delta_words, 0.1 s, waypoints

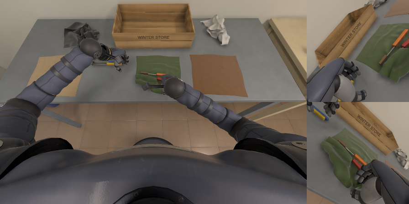R 59 559 324, 0 100 1, 1 -1 100, 24, tips 15 27 124, 21 66 126, 4 67 125, -12 67 121, -28 69 109. L -165 516 445, 2 100 0, -44 1 -90, 40, tips 15 -19 125, 21 -75 125, 4 -74 125, -12 -75 122, -28 -77 109. Base. Head 0 66. Camera 597, 0 91 41, 100 0 0

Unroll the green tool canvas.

R right 5 up 23 away 44 cw 5 tipleft 4 close 1t500500500i500500500m500500500r500500500l500499500 L right 54 down 14 near 31 cw 1 tipright 4 open 1t500500501i500499500m500499501r500499500l500500500 B500500500 E496498
